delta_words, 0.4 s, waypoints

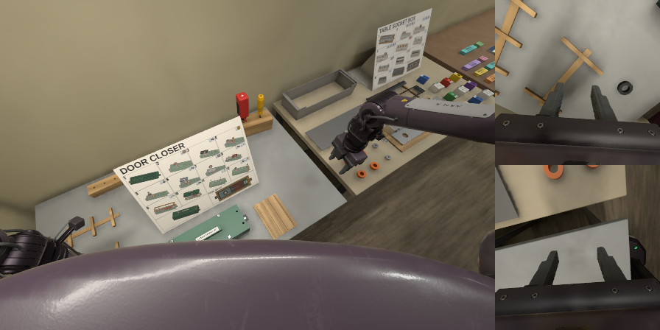R 341 647 374, 0 100 0, 37 0 -93, 58. L -473 653 40, -2 100 -2, 87 0 -49, 40. Base. Head 0 60. Camera 769, 0 87 50, 100 0 0

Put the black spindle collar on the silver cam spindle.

R right 0 L right 37 down 18 near 42 tipnear 4 ccw 25 tipleft 1 open 11 B500500500 E500500
